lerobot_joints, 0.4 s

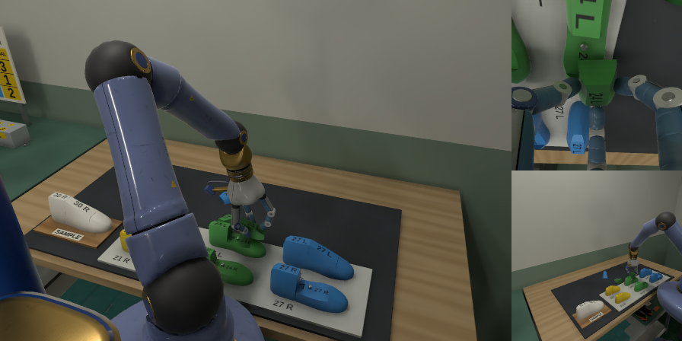R joints -55 38 -52 118 27 40 11, 463 42 84, 5 -20 -98, 92 -37 12, 34, tips 0 -27 146, 24 14 147, -17 10 144. Torso joints 565. Base. Camera -283 -235 731, 80 29 -52, 34 -94 0
{"j1.pos": -55.1, "j2.pos": 37.9, "j3.pos": -52.0, "j4.pos": 117.5, "j5.pos": 27.1, "j6.pos": 39.5, "j7.pos": 10.8, "grip.pos": 24, "thumb_x.pos": 0.0, "thumb_y.pos": -27.3, "thumb_z.pos": 146.4, "index_x.pos": 24.2, "index_y.pos": 14.1, "index_z.pos": 146.6, "middle_x.pos": -16.7, "middle_y.pos": 9.9, "middle_z.pos": 143.9, "t1.pos": 565.1, "forward.pos": 0.0, "left.pos": 0.0, "turn_left.pos": 0.0}

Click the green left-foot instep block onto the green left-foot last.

{"j1.pos": -59.4, "j2.pos": 38.7, "j3.pos": -54.4, "j4.pos": 118.4, "j5.pos": 28.4, "j6.pos": 42.7, "j7.pos": 20.2, "grip.pos": 13, "thumb_x.pos": 0.0, "thumb_y.pos": -21.6, "thumb_z.pos": 144.4, "index_x.pos": 18.2, "index_y.pos": 6.9, "index_z.pos": 143.9, "middle_x.pos": -16.6, "middle_y.pos": 9.9, "middle_z.pos": 144.0, "t1.pos": 565.1, "forward.pos": 0.0, "left.pos": -0.1, "turn_left.pos": 0.0}
